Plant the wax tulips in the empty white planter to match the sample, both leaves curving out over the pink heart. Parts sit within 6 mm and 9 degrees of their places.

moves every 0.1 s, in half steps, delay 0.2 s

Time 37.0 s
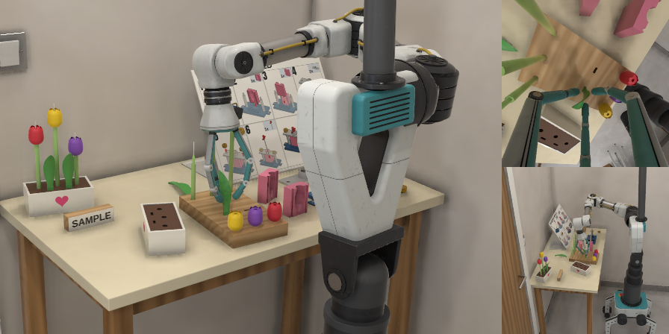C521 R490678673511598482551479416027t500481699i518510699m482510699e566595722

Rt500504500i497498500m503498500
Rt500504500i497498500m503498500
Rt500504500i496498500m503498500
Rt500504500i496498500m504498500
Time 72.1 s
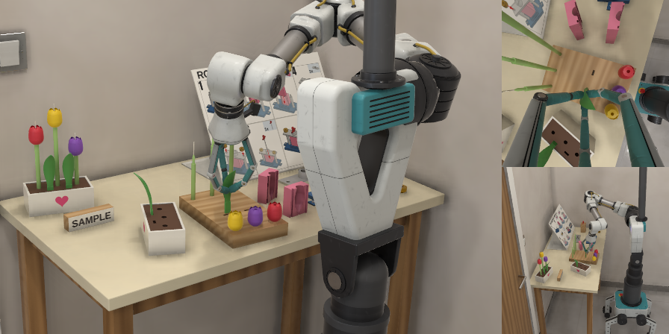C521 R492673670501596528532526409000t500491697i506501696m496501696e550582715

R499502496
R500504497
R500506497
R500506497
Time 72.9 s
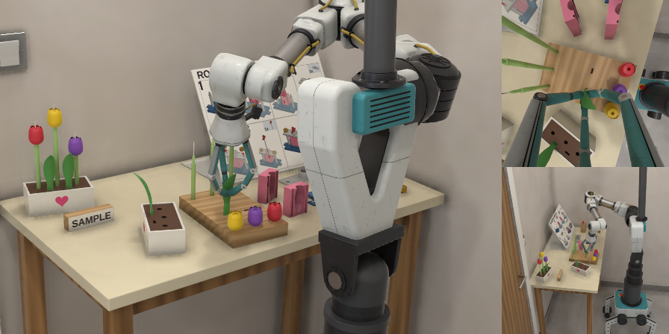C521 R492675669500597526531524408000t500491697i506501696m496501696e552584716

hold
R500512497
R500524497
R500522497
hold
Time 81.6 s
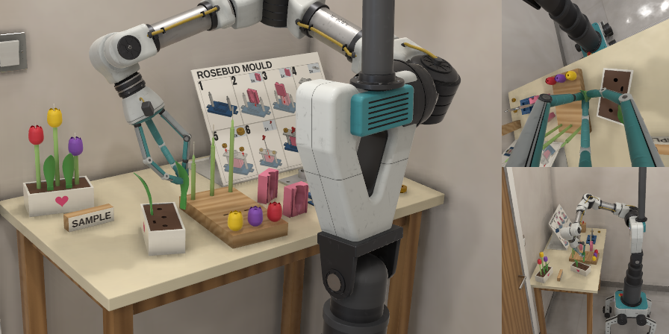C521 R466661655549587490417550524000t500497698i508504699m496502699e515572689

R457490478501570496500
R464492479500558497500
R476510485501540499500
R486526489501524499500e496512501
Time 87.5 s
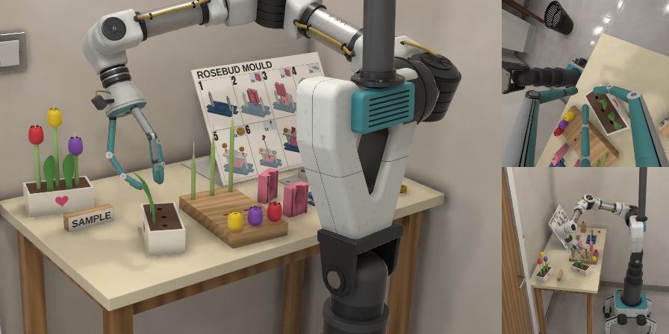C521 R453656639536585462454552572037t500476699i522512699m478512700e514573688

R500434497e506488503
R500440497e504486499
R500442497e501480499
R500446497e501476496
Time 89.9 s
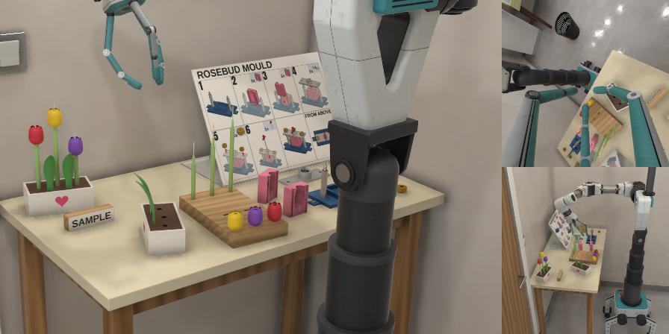C521 R453604640536585462453551572037t500476699i522512699m478512700e517546688

R500492497499500499500e497500497
R500486497e497498494
R500484497
R500486494e499504496
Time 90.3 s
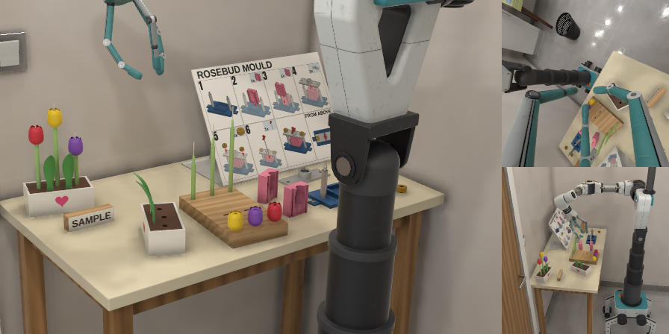C521 R453600640536585462453551572037t500476699i522512699m478512700e517545688

Re499512496
Re496506496
R500498497
hold
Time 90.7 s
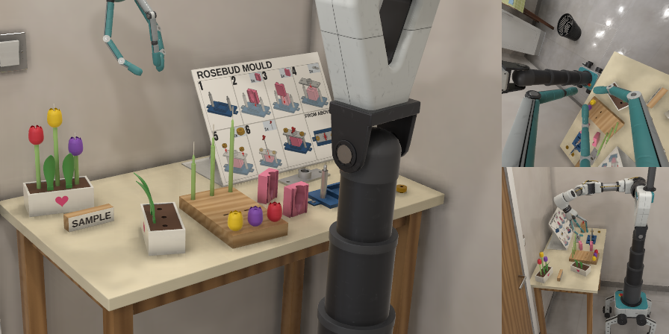C521 R453598639536585462454552572037t500476699i522512699m478512700e516545688

hold
R500498497
R504508507503498503500m501499499e507496507
R513526530509490508500t500505499i493496498m508496498e523480522
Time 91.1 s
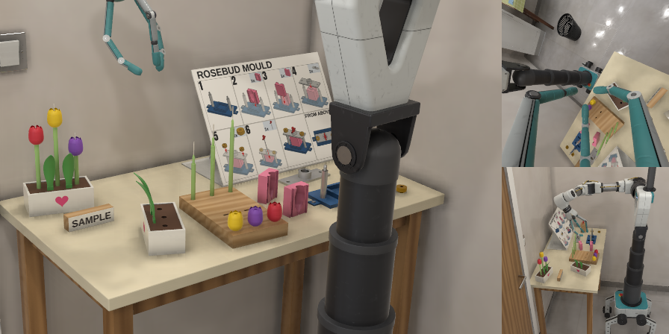C521 R453598639536585462454552572037t500476699i522512699m478512700e516545688

R524548558513484515500t500501500i499500500m502499500e538464541
R535566579517478520500t500502499i496498499m504498499e553474552
R542576592519476524500t500510497i488493496m512493496
R543578596520474525500t500500501i499500500m501500500
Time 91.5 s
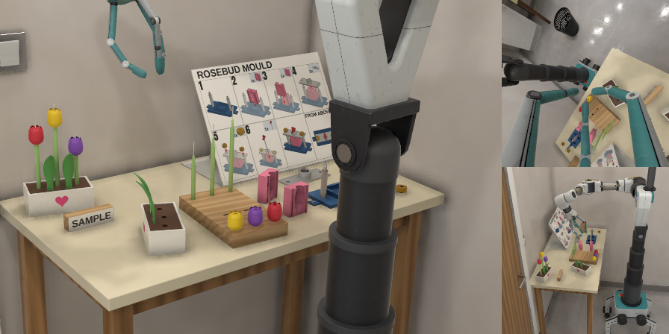C521 R455602644534588467448547571028t500478699i518510698m483510699e519542691

R542582597520472525500i504503502m494503502
R543582596519472527500m491505503
R542582597519472527500
R543582596516474527500
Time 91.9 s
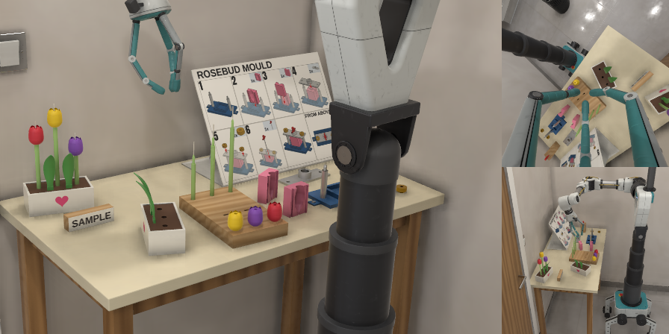C521 R461616662525595481432531567025t500479699i516510698m485509698e532543701

R543584596516474527500
R543586593514474528500
R536586580513476524500
R524586552509484517500
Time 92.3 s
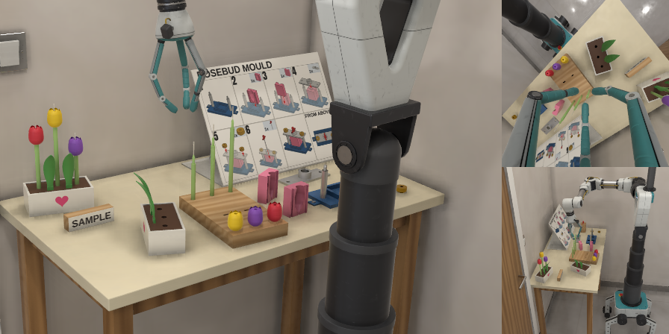C521 R468631680511599494419513557031t500478700i518511699m481511700e548550710

R511572525
R503544506
hold
R499502496501500501500
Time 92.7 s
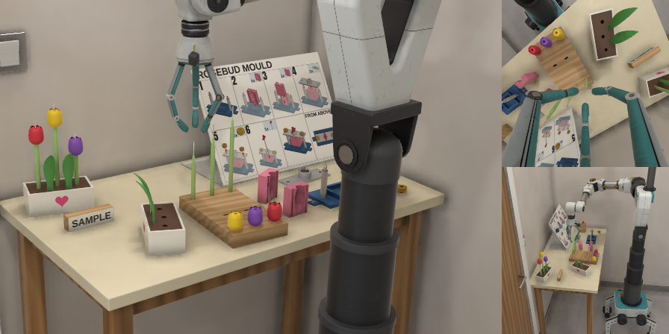C521 R472646692501600500412501548031t500478700i518511699m481511700e559558713

hold
hold
R499524499
R497550497499500499500
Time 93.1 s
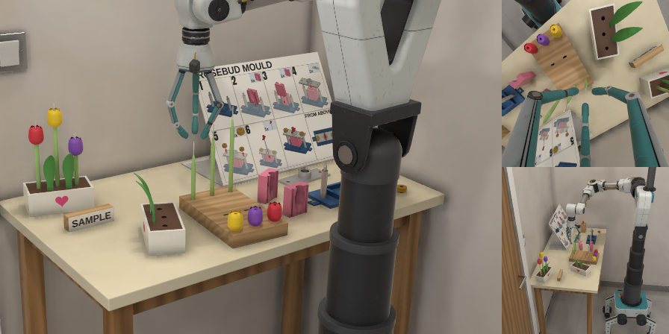C521 R472648692500600500412500548031t500478700i518511699m481511700e560559713

R497574497
R497580497
R500578497
R501568496
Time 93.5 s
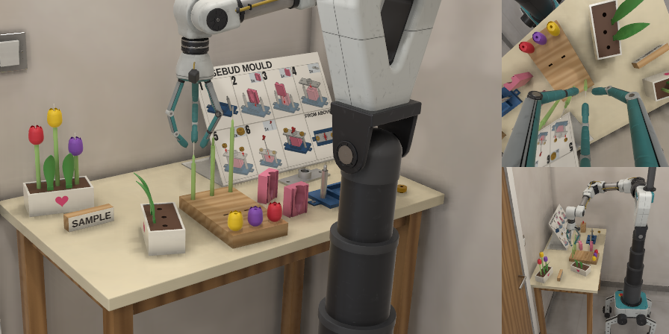C521 R472655692500600500412501548031t500478700i518511699m481511700e559563712

R501546496
hold
hold
hold
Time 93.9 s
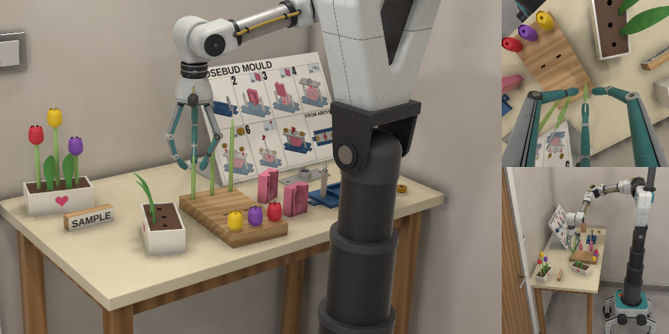C521 R472668692501600499412501548031t500478700i518511699m481511700e558570710

hold
Rt500505500i497497500m504498500
R500498497500502500500
Rt500505500i496498500m504498500
Rt500505500i496498500m504497500
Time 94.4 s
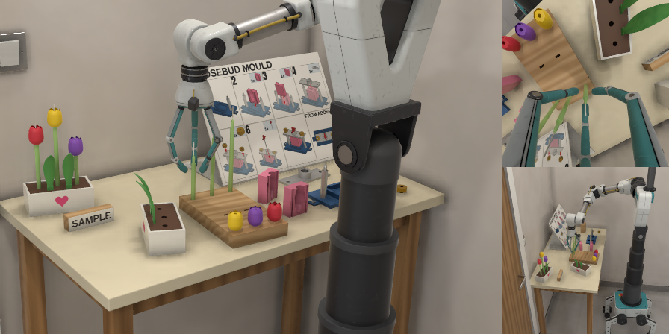C521 R472669692500600500412501548029t500479700i518511699m482510700e558571710

R500498497500502500500t500505500i496498500m504497500
Rt500505500i496498500m504498500
Rt500505500i496498500m505498500
Ri496498500m504498500
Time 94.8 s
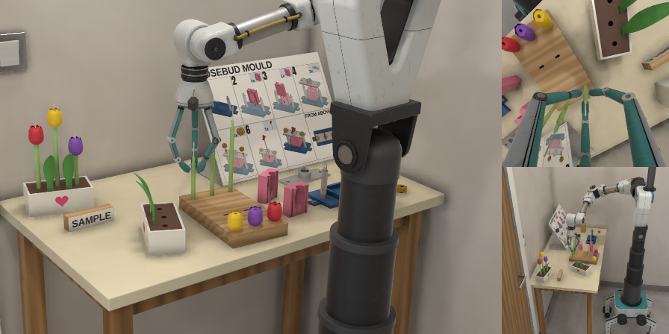C521 R472669692500600499413501549015t500487700i513507699m487507700e558571710

Rt500503499i497498499m503498499
Rt500507497i491495496m509495496
Rt500512495i486492493m515492493
Rt500512495i485491493m516491493
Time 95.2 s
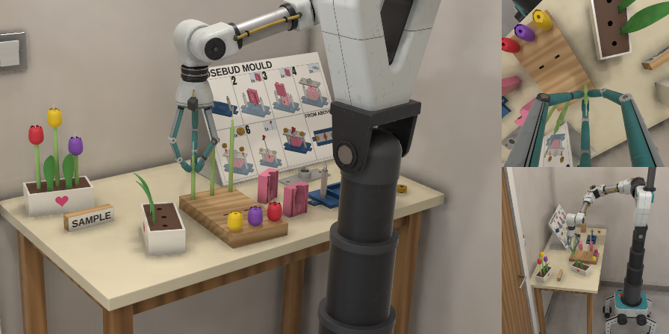C521 R472669692500600499413501549008t500491700i510506700m491505700e558571710

R500484497i484491494m516491493
R500460497501498501500e503474508
R499438496501496501500i484491493
R497426492
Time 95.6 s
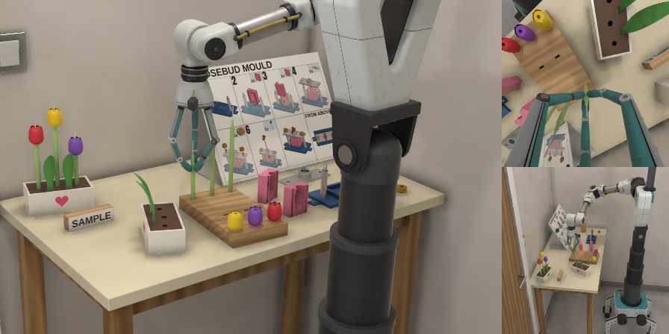C521 R472669692500600499413501549004t500493698i508505699m492505699e558571710

R494430475499496499500
R490440451500496497500
R481458420500492497500
R475474394501490499500
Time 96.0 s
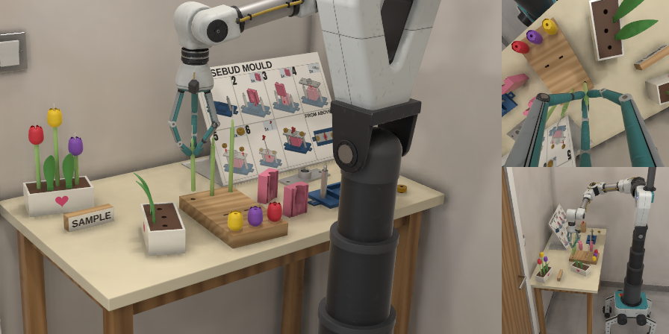C521 R471658691500600500412500547004t500493698i508505699m492505699e559564711

R472484380500488500500e440504475
R471490373500488500500e436504471
R471492373500488500500
R471492373500486500500
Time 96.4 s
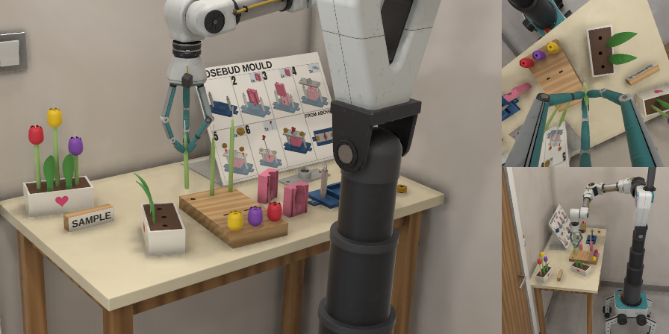C521 R468652675500600500410500543004t500493698i508505699m492505699e551564709

R474496379500488500500
R475502391500488500500
R481516414i484492493m517491492
R490532448500494500500
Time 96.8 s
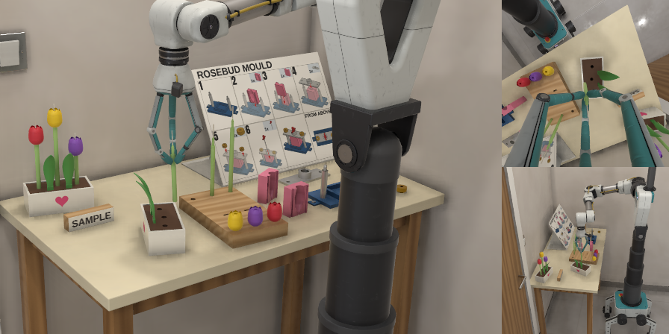C521 R463651654501600500407500536004t500493698i508505699m492505699e539565702

R496536476
R500524492
hold
hold
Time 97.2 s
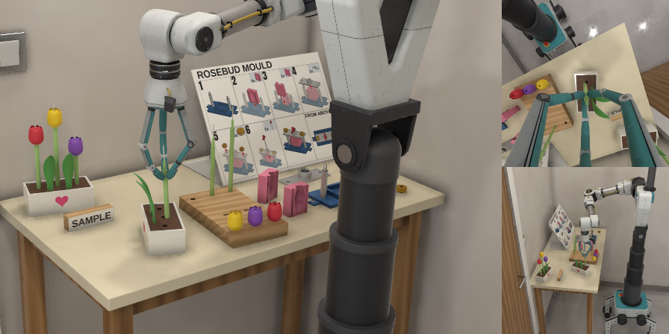C521 R460656643501600500405501532004t500493698i508505699m492504699e533569697

hold
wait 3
R494502497t500510497i483492493m517492493
R491506497
R491506497
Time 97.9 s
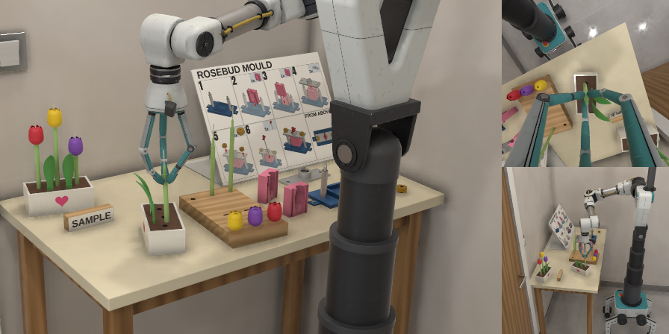C521 R460657643501600500405501532004t500493698i508505699m492504699e533570697

R497504497
R500504497501500501500
R500504497
R500506497
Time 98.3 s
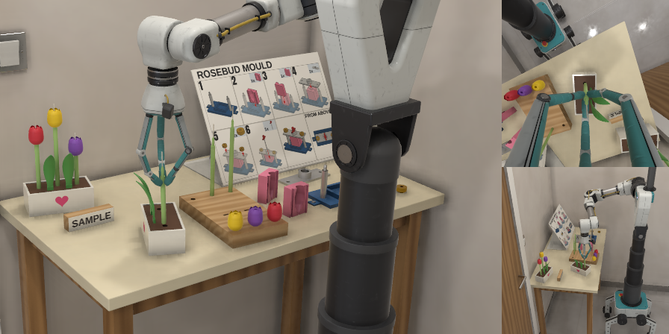C521 R459658643501600500405501532004t500493699i508505699m492505699e532570696

R500506497
R500508497
R500508497
R500510497
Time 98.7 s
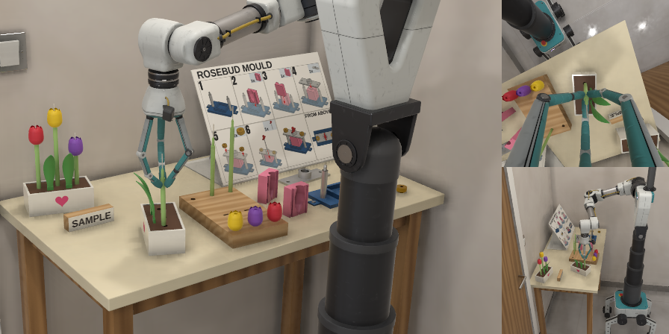C521 R459659643500600500405500532004t500493699i508505699m492505699e532571696

hold
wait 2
R501498499
R501488499e499488504
R501488499
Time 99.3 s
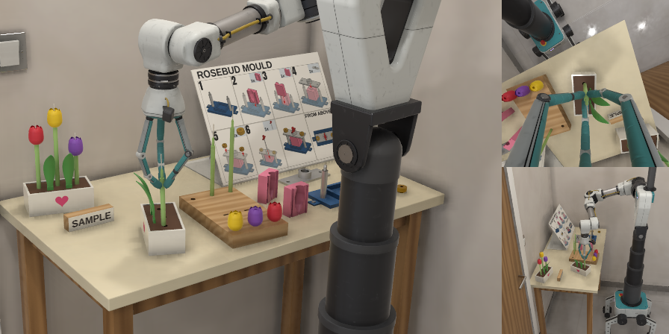C521 R459659643500600501405499532004t500493699i508505699m492505699e532571696

Rm518493492
hold
hold
hold
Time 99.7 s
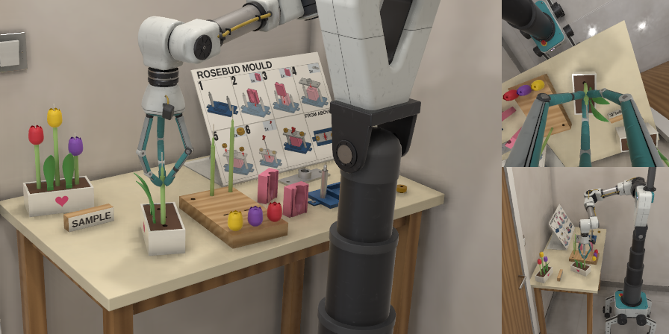C521 R459658643500600501405500532004t500493699i508505699m492505699e532570696

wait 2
R503500494
R506502494
R506504494
R503504497
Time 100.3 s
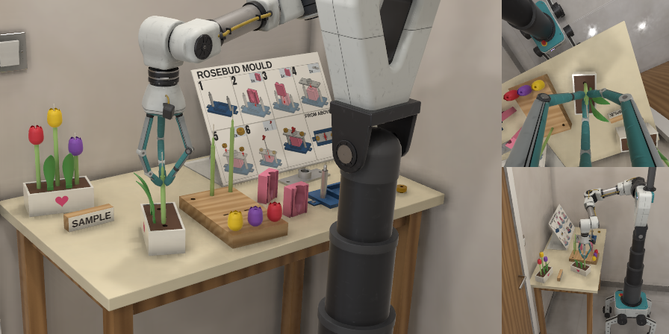C521 R459658643500600500405500532004t500493699i508505699m492505699e532570696

R500506497
R500506497
R500508497i482493492
R500508497
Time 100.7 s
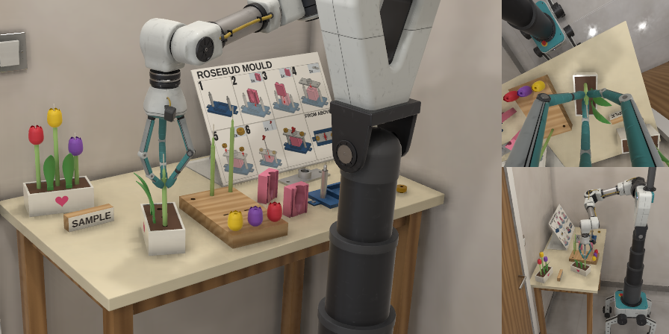C521 R460659643500600500405500532004t500493699i508505699m492505699e532570696

hold
hold
hold
R500512497
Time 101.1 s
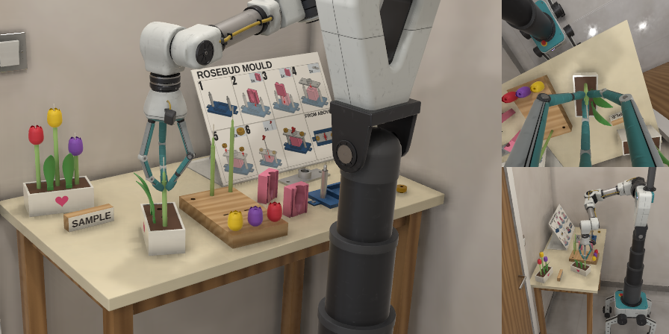C521 R460661643500600500405500532004t500493699i508506699m492505699e533571696

R503528497500500503500
R504540499
R504540499499500504500
R504528499
hold
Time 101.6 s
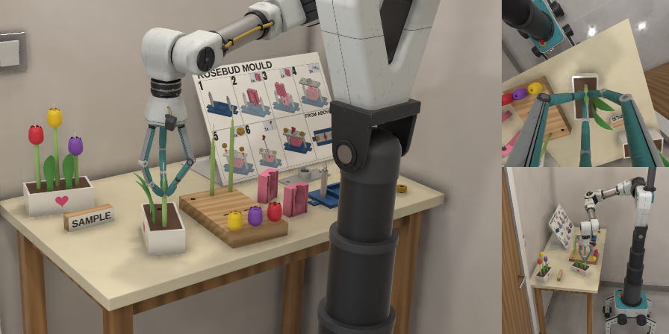C521 R460665643499600500405499532004t500493699i508506699m492505699e533574695

R500502497
hold
hold
Rt500505499i491496497m509496497
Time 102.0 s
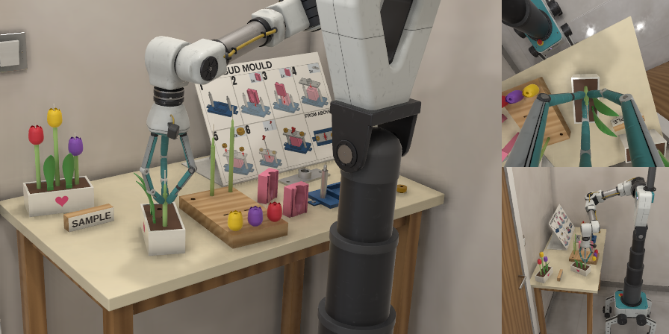C521 R460668643498600500405498532004t500493699i508506698m492505699e535576695

R501502499500502500500t500501500i500500501m500500501
Rt500499500i501500500m499500500
Rt500498500i501501500m499501500
R500500497500502500500t500497500i501501499m499501499
R500494497t500497500i502502500m498502500
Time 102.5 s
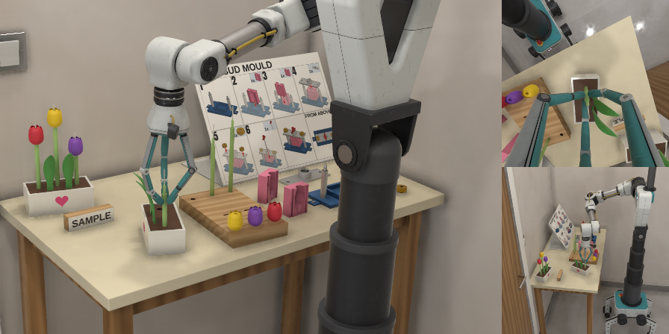C521 R460668643498600500405498532008t500492699i510506699m490506699e535576695

R500466497t500490500i508504500m493504500
R503436497501498499500t500485500i512507500m488507500e497462514
R513414501501494499500t500486500i511506500m489506500e504448524
R533416507501490499500e520446534
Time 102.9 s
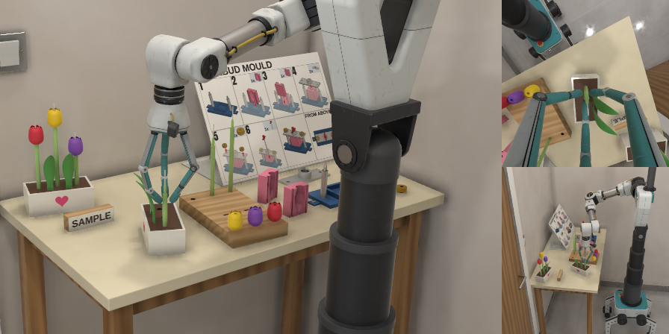C521 R460666643497600500406498533021t500484699i515510699m485509699e535576696

R565450519501486499500
R596490530500480497500t500499500
R616522539500476497500
R623534540500474497500
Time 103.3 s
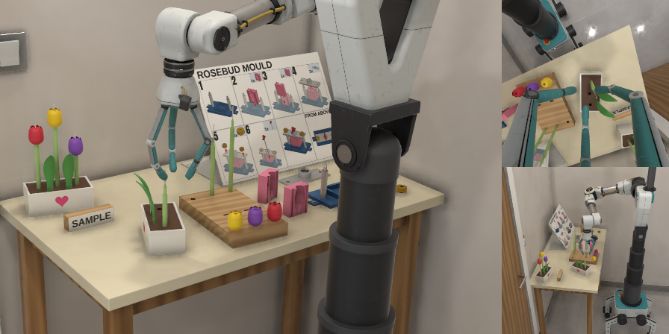C521 R467654645498600500404498527042t500473699i524514699m476514699e538567701

R623540540501474499500
R623540537501474499500e612500537
R622542539500474497500
R613546536500476497500
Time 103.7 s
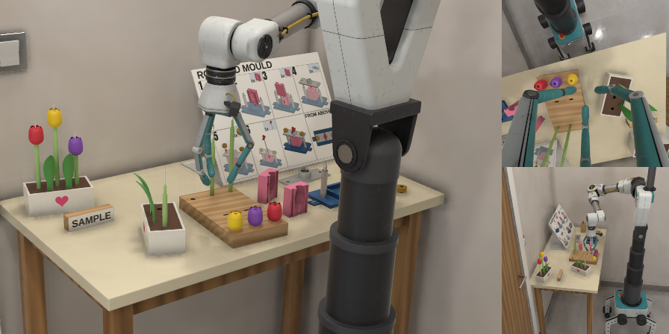C521 R488660653498600500401498512042t500472699i524514699m476514699e556569709

R582558525500482497500
R548564514501490499500
R520548503
R504526499501498499500
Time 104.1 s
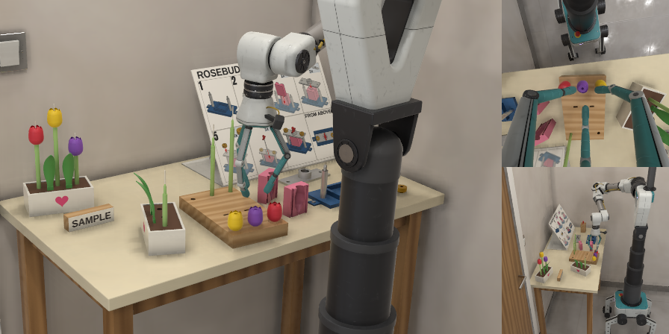C521 R506669659499600500400499499042t500472699i524514699m476514699e574569713

hold
hold
hold
R497516497
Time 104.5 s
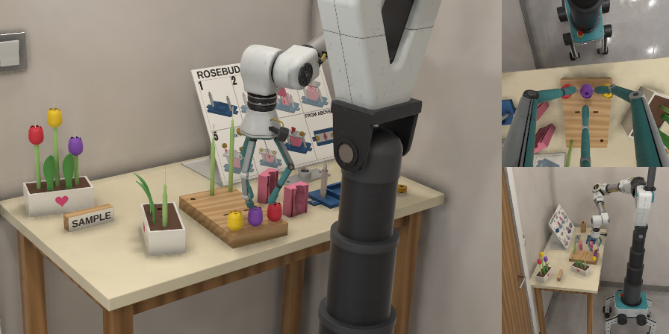C521 R508674659500600500400500497042t500472699i524514699m476514699e575573713

R496536499
R496550499499500499500
R499548499e500518494
R500532497
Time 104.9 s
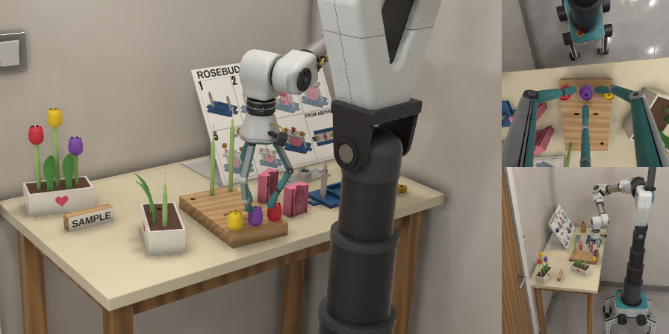C521 R507677659500600500400500497042t500472699i524514699m476514699e575574712

hold
hold
hold
Rt500502500i499499500m502499500
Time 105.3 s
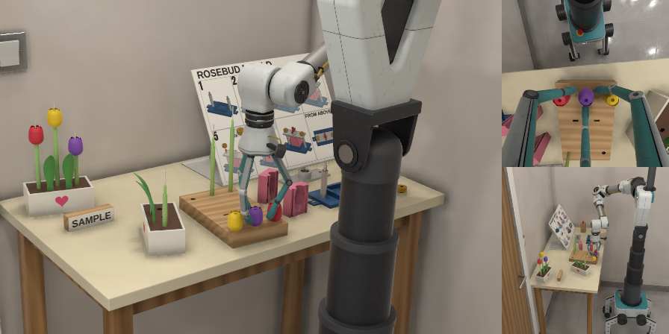C521 R507683659501600500400501497042t500472699i524514699m476514699e574577711

R499498499500502500500t500507500i494496500m506496500
Rt500502500i499499500m500499500
Rt500504499i494496499m506496499
R500498497501502501500t500501500i499499500m501499500
R500494497t500503501i497498501m504498501
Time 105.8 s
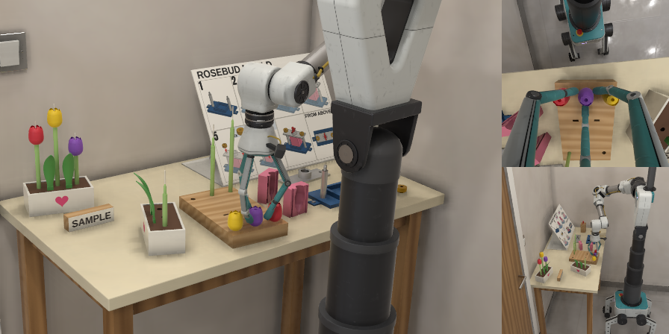C521 R507683659501600499400501498035t500477699i521512699m479512699e574577711

R501472496500500500500t500502501i497499501m503499501
R500448497500498500500t500504500i496498500m504498500
R496426496500496500500t500503499m504498498
R487420493t500508497i490494496m511494496
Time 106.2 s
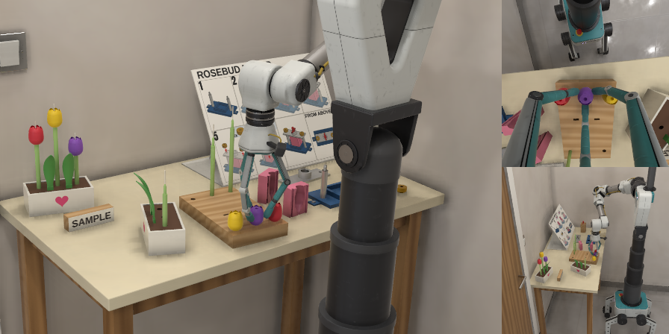C521 R507681659500600500400500499028t500480700i518510700m483510700e575577711

R463418483500494500500t500512496i483490494m517491494e466454509
R438420475501492499500t500512496i482490493m517490494
R412422467501490499500
R398426461501488499500m516491494
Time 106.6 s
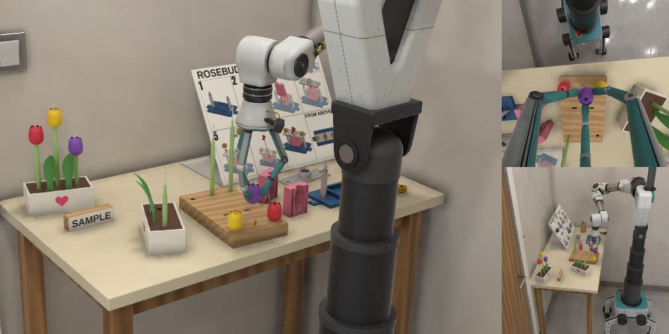C521 R504667658500600500400500496025t500482699i517510699m484509699e573570713

R391428457500486500500
R389428458500486500500
R388428457500486500500e397456465
R389428458500488500500
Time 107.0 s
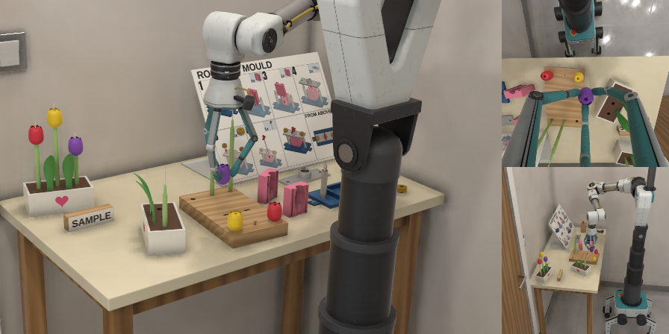C521 R486655652500600500401500489024t500482698i517510699m484509699e556564711

R394432460500488500500
R405444462500488500500
R432480472
R460514483
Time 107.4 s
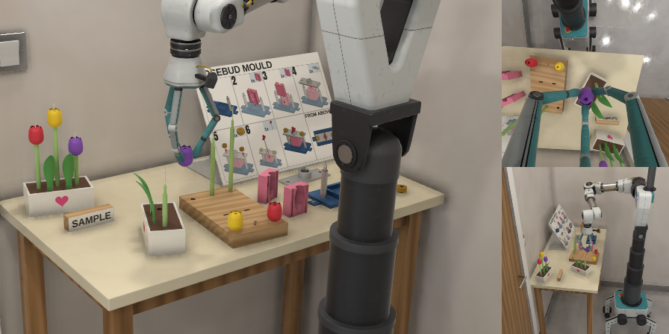C521 R467643646501600500402501481024t500482698i517510699m484509699e538557704

R486526492501498501500m517492494
hold
hold
hold
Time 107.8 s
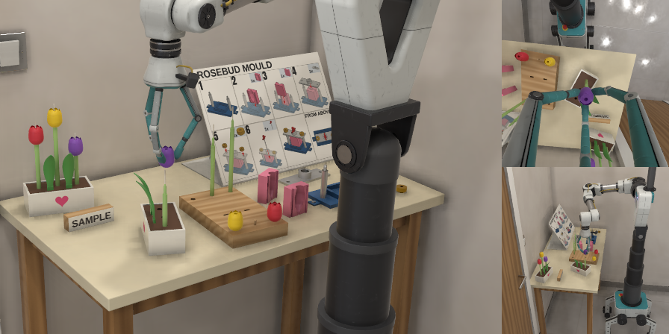C521 R460644643501600500402501478024t500482698i517510699m484509699e531557699

hold
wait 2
R496502501493500501500
R493504504486500503500
R494508506486500503500
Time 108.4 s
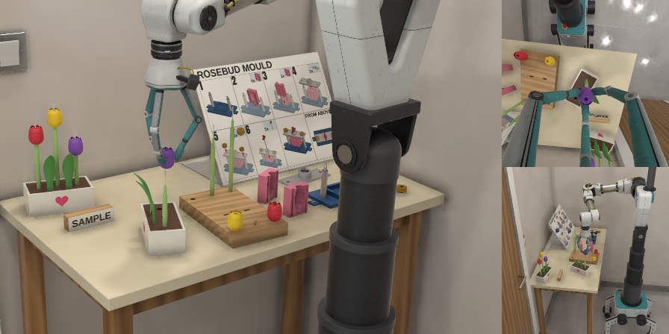C521 R461645643500600501402500478024t500482698i517510699m484509699e531557699

R497508500
R499512499
R499518496
R500528497
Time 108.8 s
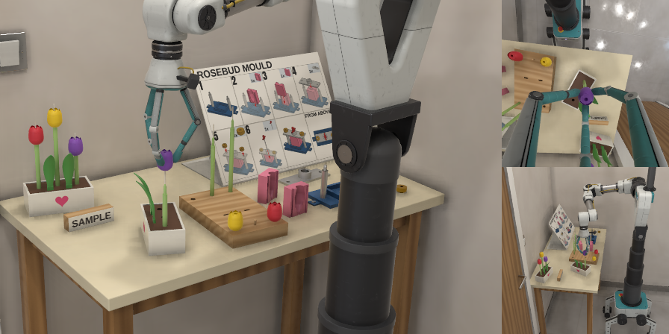C521 R460646644499600494402497478024t500482698i517510699m484509699e534560701

R500536497
R500542497
R500546497
R500544497
